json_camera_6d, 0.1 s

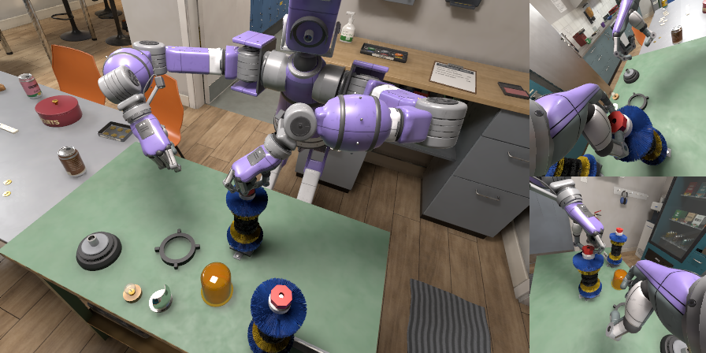R -226 -38 754, 29 57 77, 37 67 -64, 30, tips 16 16 107, 16 78 108, 6 44 75, -10 40 66. L -43 35 718, -7 71 70, 93 -20 29, 21, tips 16 -22 107, 17 -70 108, 6 -44 63, -10 -42 56. Base. Camera 776, 8 -71 -70
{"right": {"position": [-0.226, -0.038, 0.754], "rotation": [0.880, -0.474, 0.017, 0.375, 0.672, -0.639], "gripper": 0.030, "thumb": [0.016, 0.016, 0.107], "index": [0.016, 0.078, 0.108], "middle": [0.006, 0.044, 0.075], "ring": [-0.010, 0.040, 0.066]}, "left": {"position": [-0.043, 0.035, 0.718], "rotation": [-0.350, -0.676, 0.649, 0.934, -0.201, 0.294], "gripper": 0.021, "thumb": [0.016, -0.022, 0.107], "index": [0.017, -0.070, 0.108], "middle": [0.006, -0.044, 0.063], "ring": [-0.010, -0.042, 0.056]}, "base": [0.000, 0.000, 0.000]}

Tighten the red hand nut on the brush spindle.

{"right": {"position": [-0.227, -0.039, 0.755], "rotation": [0.880, -0.474, 0.017, 0.375, 0.672, -0.639], "gripper": 0.030, "thumb": [0.016, 0.017, 0.106], "index": [0.016, 0.078, 0.108], "middle": [0.006, 0.044, 0.075], "ring": [-0.010, 0.040, 0.066]}, "left": {"position": [-0.045, 0.033, 0.718], "rotation": [0.043, -0.696, 0.716, 0.996, 0.085, 0.023], "gripper": 0.006, "thumb": [0.018, -0.034, 0.103], "index": [0.020, -0.056, 0.102], "middle": [0.006, -0.044, 0.063], "ring": [-0.010, -0.041, 0.057]}, "base": [0.000, 0.000, 0.000]}
